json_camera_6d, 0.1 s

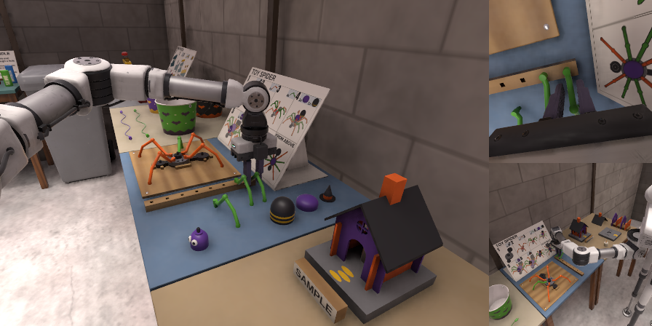R 24 43 763, -1 89 45, 90 -19 39, 22. Base. Camera 414, 1 -89 -45
{"arm": {"position": [0.024, 0.043, 0.763], "rotation": [-0.438, -0.406, 0.802, 0.899, -0.190, 0.394], "gripper": 0.022}, "base": [0.000, 0.000, 0.000]}

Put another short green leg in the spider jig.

{"arm": {"position": [0.023, 0.044, 0.764], "rotation": [-0.438, -0.406, 0.802, 0.899, -0.191, 0.394], "gripper": 0.000}, "base": [0.000, 0.000, 0.000]}
